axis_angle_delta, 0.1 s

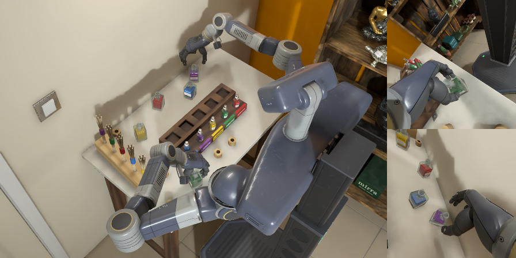R 662 -331 113, 0 1 -100, 74 67 0, 67, tips 15 6 125, 23 88 126, 6 87 125, -10 40 66, -22 39 59. L 306 84 58, 0 0 -100, 42 91 0, 40, tips 15 -19 124, 24 -74 125, 6 -74 125, -10 -40 64, -21 -39 57. Base. Camera -169 692 1382, 38 -47 -80, -77 -64 1

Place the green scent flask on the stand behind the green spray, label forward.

right position: 0.0 0.0 0.0; rotation: 0.44 0.21 0.87 0.1; gripper: 6.7; thumb: 0.0 0.1 0.0; index: 0.0 0.0 0.0; middle: 0.0 0.0 0.0; ring: 0.0 0.0 0.0; little: 0.0 0.0 0.0
left position: 0.0 0.0 0.4; gripper: 2.4; thumb: 0.1 -1.6 -0.3; index: -0.1 0.9 -0.1; middle: 0.0 0.8 -0.2; ring: 0.0 0.0 -0.3; little: 0.1 -0.1 -0.2
base: 0.0 0.0 0.0
